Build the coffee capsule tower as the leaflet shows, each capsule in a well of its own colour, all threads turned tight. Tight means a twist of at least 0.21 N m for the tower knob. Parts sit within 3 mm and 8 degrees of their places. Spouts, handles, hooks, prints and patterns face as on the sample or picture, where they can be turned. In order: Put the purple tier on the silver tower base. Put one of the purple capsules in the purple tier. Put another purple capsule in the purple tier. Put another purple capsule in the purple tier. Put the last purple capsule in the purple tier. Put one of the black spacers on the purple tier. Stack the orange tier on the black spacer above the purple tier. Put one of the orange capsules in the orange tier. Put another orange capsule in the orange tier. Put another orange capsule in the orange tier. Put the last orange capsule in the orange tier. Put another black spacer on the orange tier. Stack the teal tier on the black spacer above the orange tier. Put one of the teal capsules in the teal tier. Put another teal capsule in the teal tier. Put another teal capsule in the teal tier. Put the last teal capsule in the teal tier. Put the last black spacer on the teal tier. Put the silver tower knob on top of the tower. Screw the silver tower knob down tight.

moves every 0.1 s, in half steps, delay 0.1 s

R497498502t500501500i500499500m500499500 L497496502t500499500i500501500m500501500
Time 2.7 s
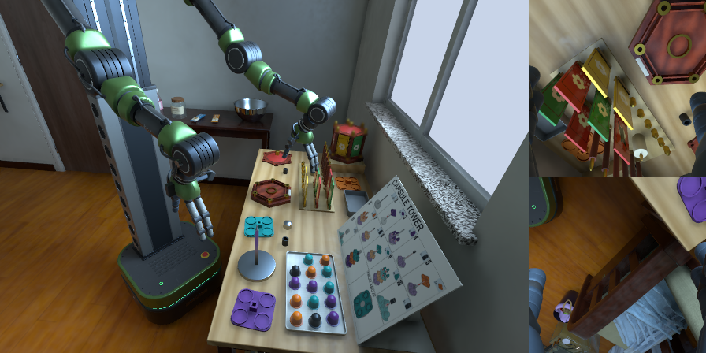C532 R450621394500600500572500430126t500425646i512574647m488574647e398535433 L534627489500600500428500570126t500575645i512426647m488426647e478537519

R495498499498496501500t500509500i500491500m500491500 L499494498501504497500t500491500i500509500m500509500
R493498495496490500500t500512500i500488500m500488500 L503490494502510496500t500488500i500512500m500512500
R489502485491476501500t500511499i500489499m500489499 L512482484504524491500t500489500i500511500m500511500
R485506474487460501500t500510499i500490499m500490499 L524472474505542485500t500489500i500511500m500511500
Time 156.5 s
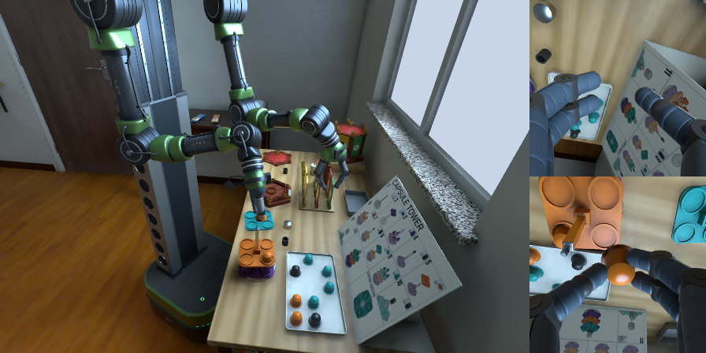C532 R495632418514599504483499598018t500483645i512516647m488519647e402592448 L557629453502598479600500509030t500524646i512477646m488477647e479589524

R447580467499504503500
R475582464499502503500
R493568473
R499544485
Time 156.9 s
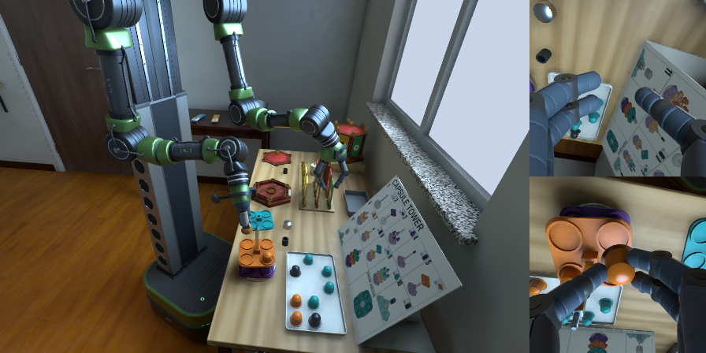C532 R486644414512599503485499599018t500483645i512516647m488519647e393592451 L557629453502598479600500509030t500524646i512477646m488477647e479589524

R501522496
hold
hold
hold
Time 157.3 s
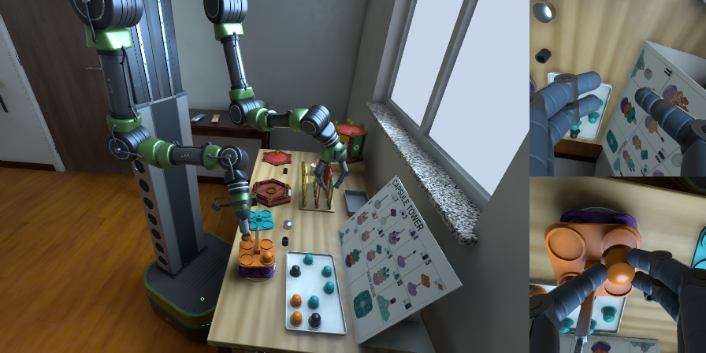C532 R486648413512599502485499599018t500483645i512516647m488519647e393592451 L557629453502598479600500509030t500524646i512477646m488477647e479589524

hold
R500508500
R501518502
R499532503503500501500
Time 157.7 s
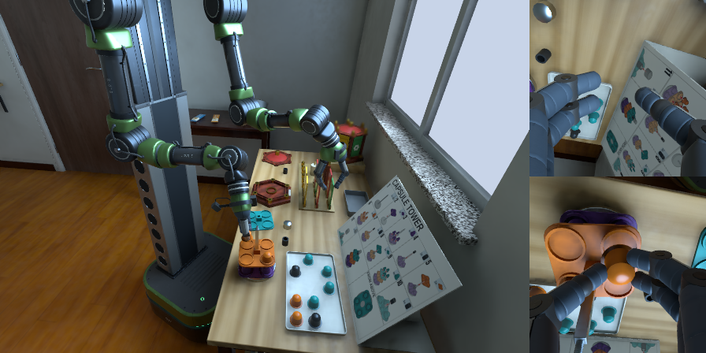C532 R486649413512599502485500599018t500483645i512516647m488519647e393592451 L557629453502598479600500509030t500524646i512477646m488477647e479589524

R499538503
R499536503
R498528501
R498516501
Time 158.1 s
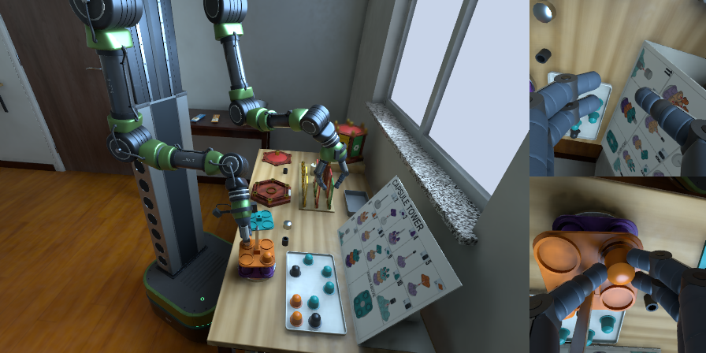C532 R486655413511599503485498599018t500483645i512516647m488519647e394592451 L557629453502598479600500509030t500524646i512477646m488477647e479589524

hold
hold
hold
Rt500503499i500497499m500496498
Rt500501500i500499500m500498500
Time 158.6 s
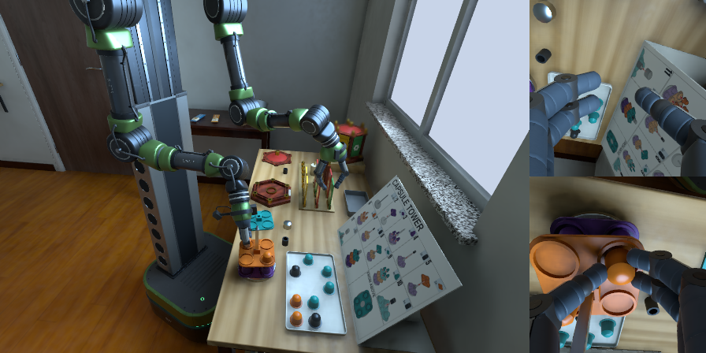C532 R486656413511599503485498599018t500483645i512516647m488519647e394592451 L557629453502598479600500509030t500524646i512477646m488477647e479589524

Rt500499500i500501500m500501500
Rt500498500i500502500m500502500
Rt500497500i500504500m500504500
Rt500496500i500505500m500505500
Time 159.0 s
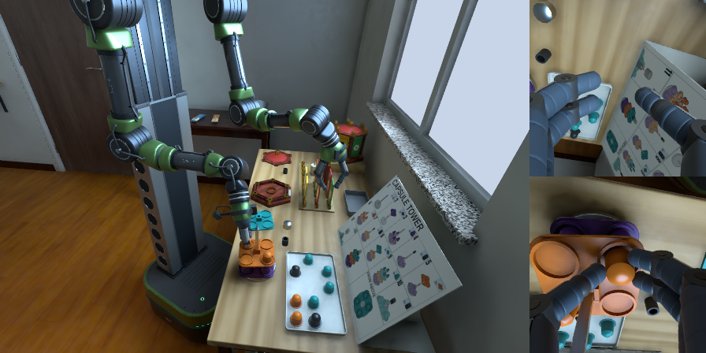C532 R486656413511599503485498599021t500481646i512518647m488520647e394592451 L557629453502598479600500509030t500524646i512477646m488477647e479589524

Rt500495500i500505500m500503500
hold
hold
hold
hold
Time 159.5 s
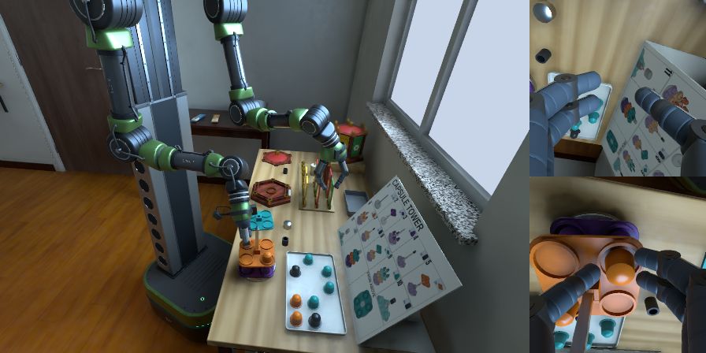C532 R486656413511599503485498599031t500476646i512523647m488524647e394592451 L557629453502598479600500509030t500524646i512477646m488477647e479589524

R501486502
R500472500
R499448498500498500500
R498428494500496500500
R500412481501492502500
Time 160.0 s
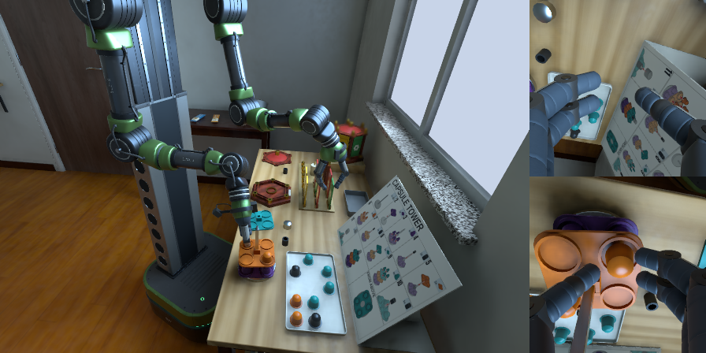C532 R486653413511599503485498599031t500476646i512523647m488524647e394592451 L557629453502598479600500509030t500524646i512477646m488477647e479589524

R505400469501488502500
R519396454501484504500
R532400443501478504500
R554424427500474506500
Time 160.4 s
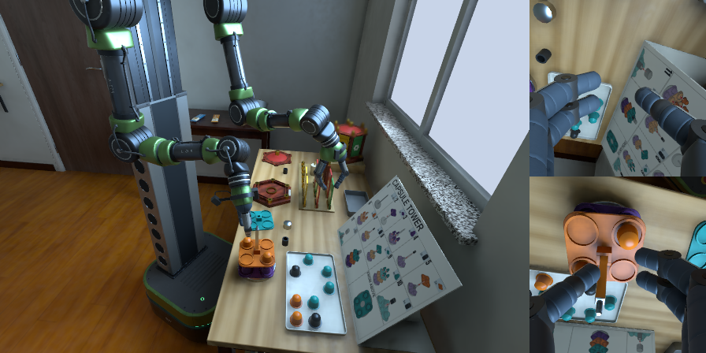C532 R487638408510599504479498598031t500476646i512523647m488524647e397592450 L557629453502598479600500509030t500524646i512477646m488477647e479589524

R573456415498470507500
R583502412496470508500
R585540413496470506500
R581572421495472504500
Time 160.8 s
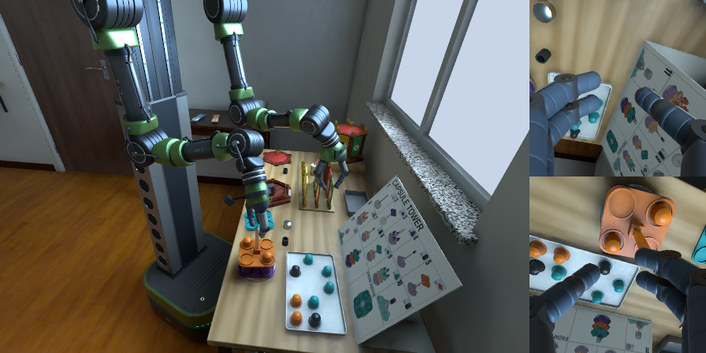C532 R498629396505600506464497593031t500475646i512523647m488524647e412592444 L557629453502598479600500509030t500524646i512477646m488477647e479589524

R579590428494474502500
R577600433492474502500
R574602436492474502500
R569600441492476502500
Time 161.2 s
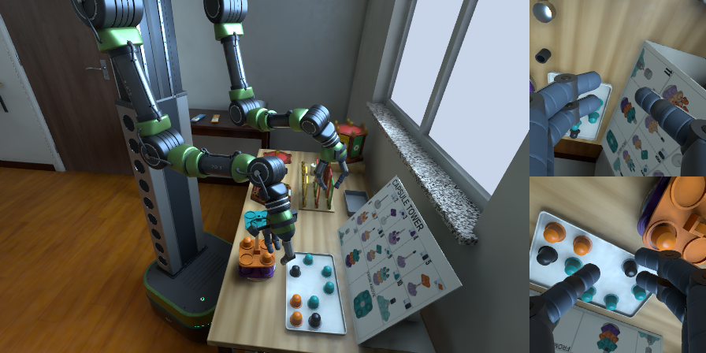C532 R511642383502600504450498587031t500475646i512523647m488524647e425589436 L557629453502598479600500509030t500524646i512477646m488477647e479589524

R559594449494480502500
R541578465496486499500
R523558482497490499500
R509534495
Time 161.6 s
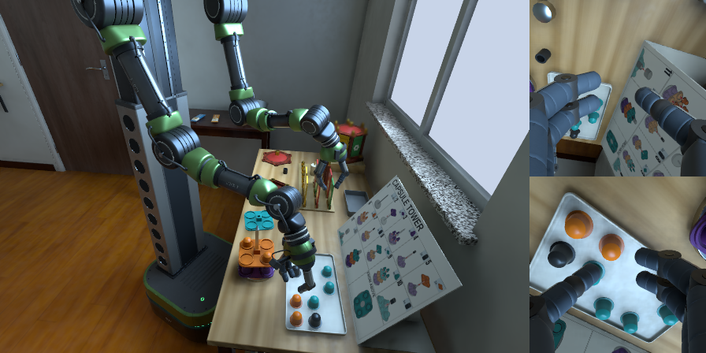C532 R522657373499600501440499580031t500475646i512523647m488524647e438583429 L558629453502598479600500509030t500524646i512477646m488477647e479589524

hold
hold
hold
hold
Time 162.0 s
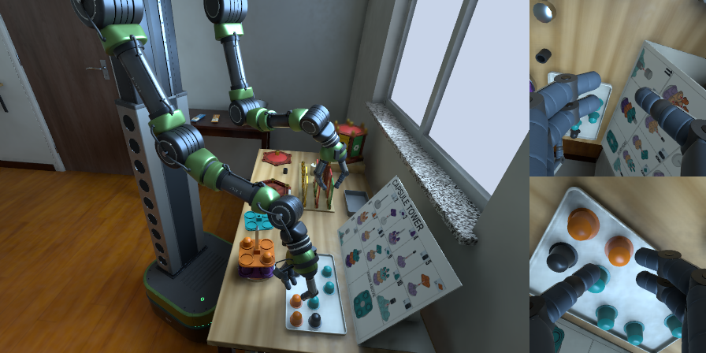C532 R523662372500600500438500578031t500475646i512523647m488524647e440582427 L557629453502598479600500509030t500524646i512477646m488477647e479589524

R501510502
R501522502
R501536504
R501546504
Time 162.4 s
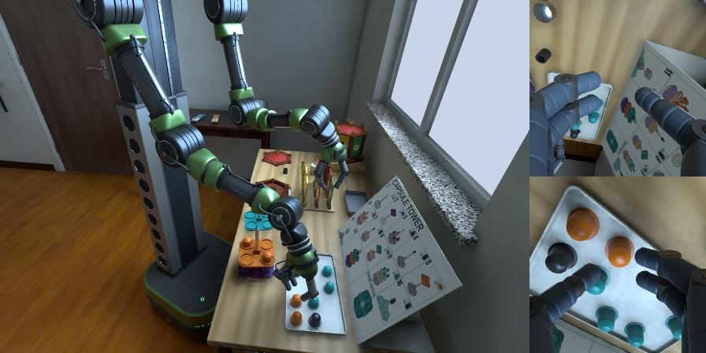C532 R523663372500600500438500579031t500475646i512523647m488524647e440582427 L557629453502598479600500509030t500524646i512477646m488477647e479589524

R501544502
R501534502
R499522503
hold
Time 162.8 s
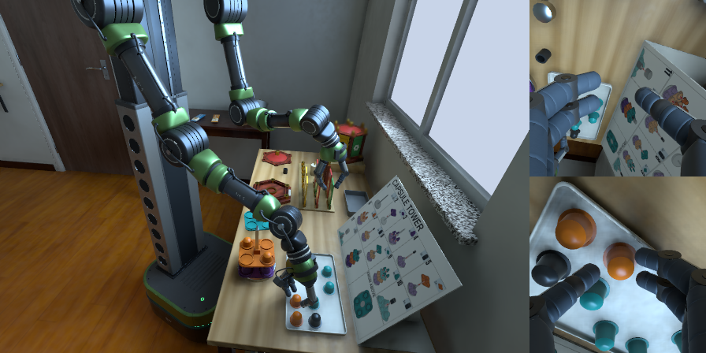C532 R524671373500600500438500578031t500475646i512523647m488524647e444580425 L557629453502598479600500509030t500524646i512477646m488477647e479589524

hold
R498498501
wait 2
Rt500506500i500495500m500494500
hold
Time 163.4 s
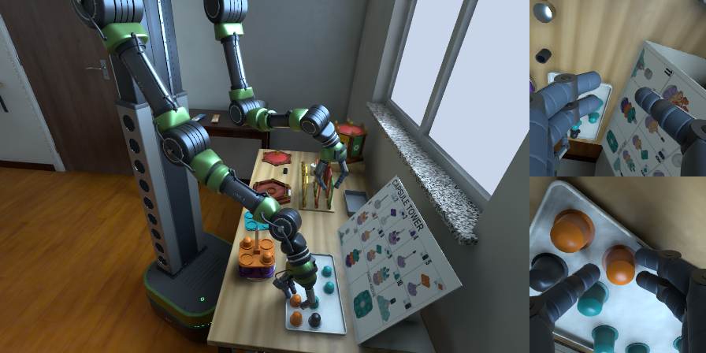C532 R524672373500600500438500578031t500475646i512523647m488524647e444579425 L557629453502598479600500509030t500524646i512477646m488477647e479589524

Rt500506500i500495500m500494500
Rt500506500i500494500m500494500
Rt500501500i500495500m500499500
Ri500497499
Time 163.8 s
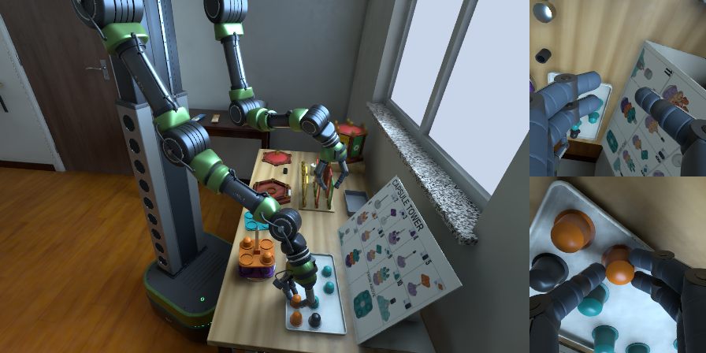C532 R524672373500600500438500578020t500481646i512518647m488518647e444579425 L557629453502598479600500509030t500524646i512477646m488477647e479589524

Rt500505498m500496498
Rt500507497m500495498
R498492501t500506498m500496499
R498480501
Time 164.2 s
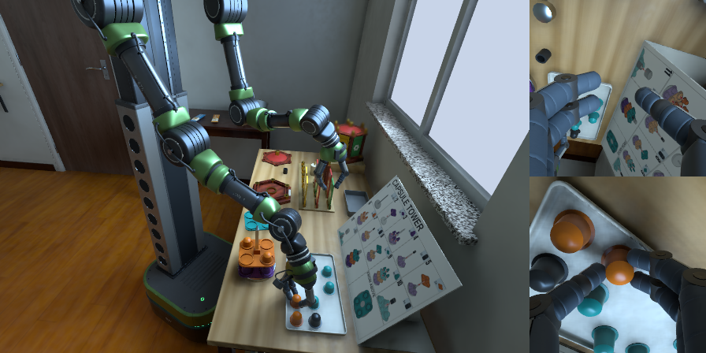C532 R524672373500600500438500578018t500482646i512517647m488518647e444579425 L557629453502598479600500509030t500524646i512477646m488477647e479589524

R489462504i500497499
R473442509t500504499m500495499
R446432520
R417430529500498500500i500496499
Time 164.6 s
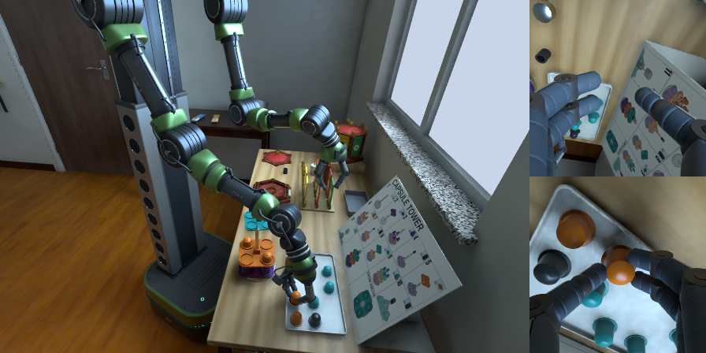C532 R523667373500600500438500579018t500482645i512517647m488518647e440582427 L558629453502598479600500509030t500524646i512477646m488477647e479589524

R395432539t500505499m500494498
R386436544t500506498
R384440551500498500500
R388446562
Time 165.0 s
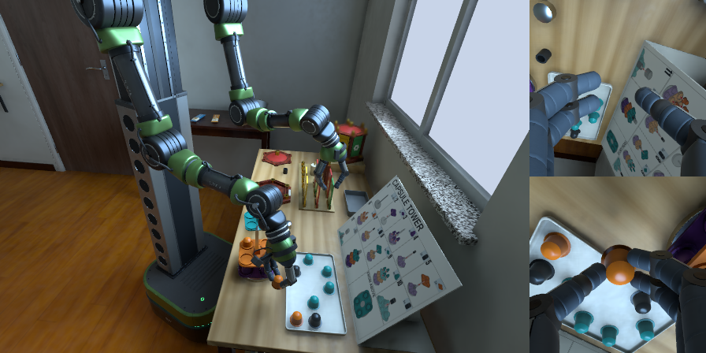C532 R508656378500600500437500578018t500482646i512517647m488518647e423589436 L557629453502598479600500509030t500524646i512477646m488477647e479589524

R400454575
R418462584
R441476578501502502500
R465494560
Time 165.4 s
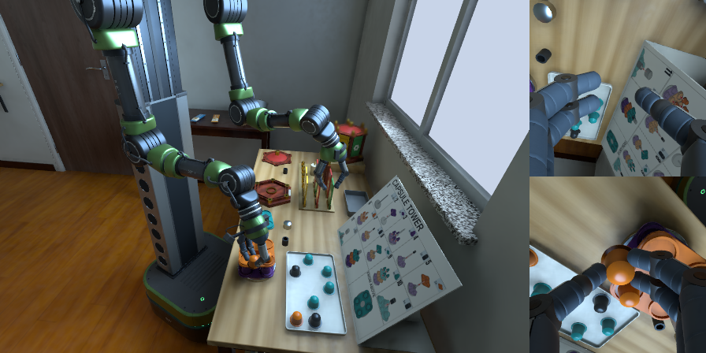C532 R491648389501600500437501578018t500483645i512517647m488518647e405592447 L557629453502598479600500509030t500524646i512477646m488477647e479589524

R482506535
R491508518
hold
hold
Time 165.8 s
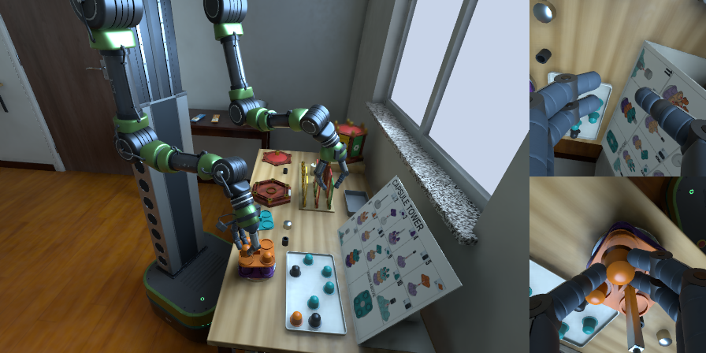C532 R487648397500600500438500578018t500483645i512517647m488518647e399592450 L557629453502598479600500509030t500524646i512477646m488477647e479589524

hold
hold
hold
R501508502
R503518503503500501500
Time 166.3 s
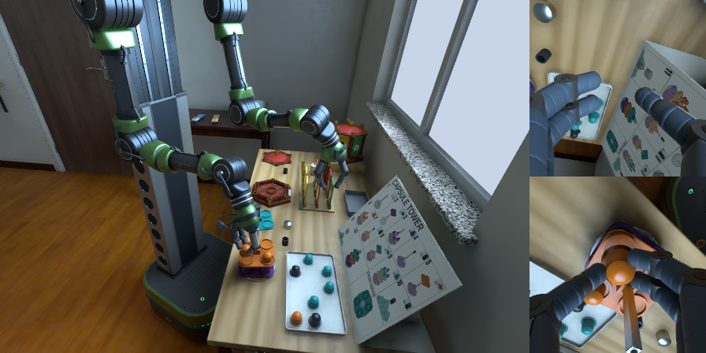C532 R487648397500600500438500578018t500483645i512517647m488518647e399592450 L557629453502598479600500509030t500524646i512477646m488477647e479589524

R503530503
R501538504
R499536504
R499528503
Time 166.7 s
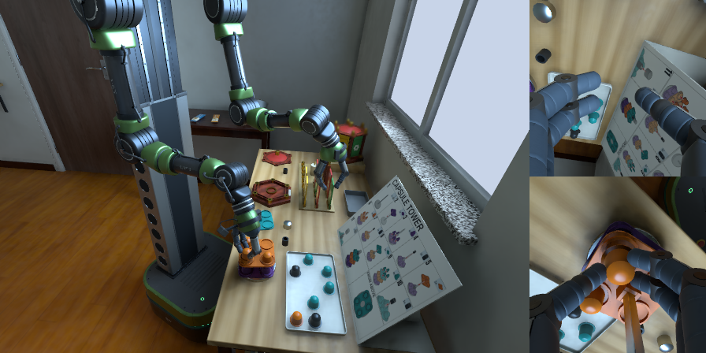C532 R487653397499600501438499578018t500483645i512517647m488518647e400592450 L557629453502598479600500509030t500524646i512477646m488477647e479589524

R499516503
hold
hold
hold
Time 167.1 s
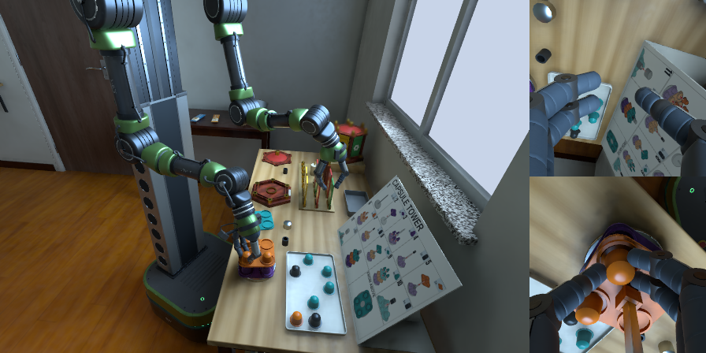C532 R487656398499600501438499578018t500483645i512517647m488518647e400592450 L557629453502598479600500509030t500524646i512477646m488477647e479589524

hold
Rt500503499i500498499m500497499
Rt500501500i500499500m500499500
Rt500498500i500502500m500501500
Rt500497500i500503500m500503500
Rt500496500i500504500m500504500
Rt500495500i500505500m500505500
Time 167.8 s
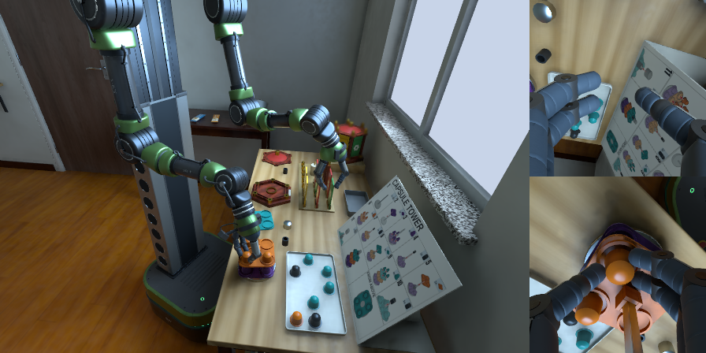C532 R487656398499600501438499578022t500480646i512519647m488519647e400592450 L557629453502598479600500509030t500524646i512477646m488477647e479589524

hold
Rm500502500
Rm500500499
hold
R498492501
R498482501
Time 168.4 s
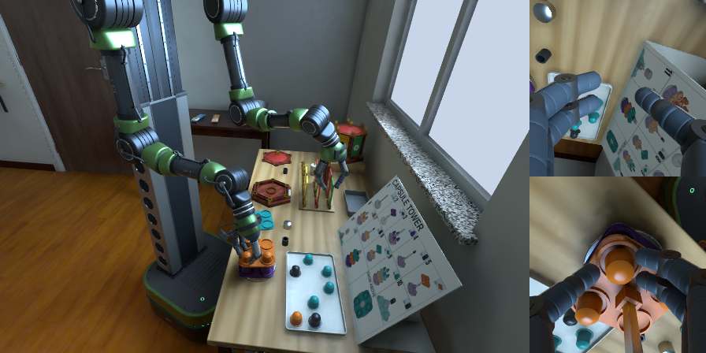C532 R487656398499600501438499578031t500475646i512523647m488523647e400592450 L557629453502598479600500509030t500524646i512477646m488477647e479589524

R501466497
R506448492
R517450475
R537468452
